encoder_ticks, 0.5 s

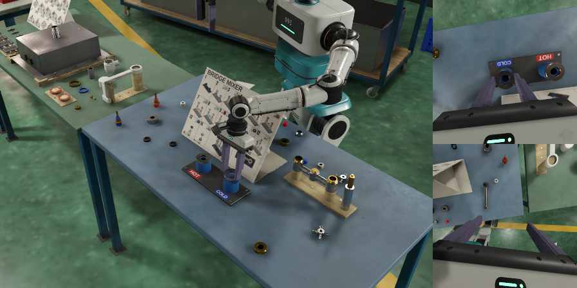R joints 119 62 -88 109 -67 111 -129, 380 -300 340, 0 0 -100, 0 -100 0, 128. L joints 84 47 -91 65 -96 78 -143, 592 390 91, 11 4 -99, 30 -95 -1, 54. Torso joints 379. Base. Camera 1164 1502 1168, -33 -72 -61, -91 42 0
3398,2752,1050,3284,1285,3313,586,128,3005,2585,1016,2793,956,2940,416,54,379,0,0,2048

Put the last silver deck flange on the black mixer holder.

3398,2753,1050,3284,1285,3312,586,128,2996,2586,1016,2797,953,2925,418,44,379,0,0,2048
